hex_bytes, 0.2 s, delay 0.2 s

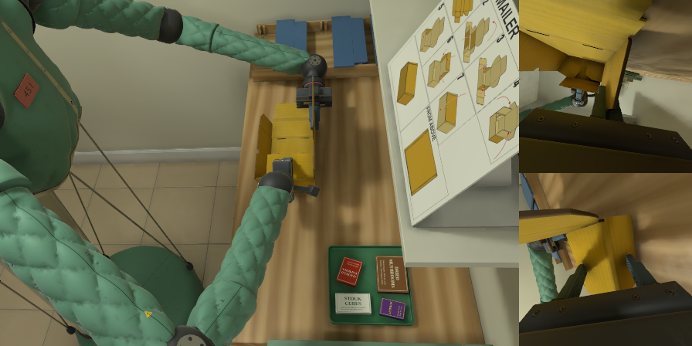R -43 1076 811, 14 68 72, -4 73 -68, 72. L 41 1092 1004, -6 27 -96, 100 0 -6, 3. Base. Camera 1161, -9 79 61, 99 12 0

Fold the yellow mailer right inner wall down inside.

7CC7FF7E17D19C07E65847F97FC807800800800FFF800800800
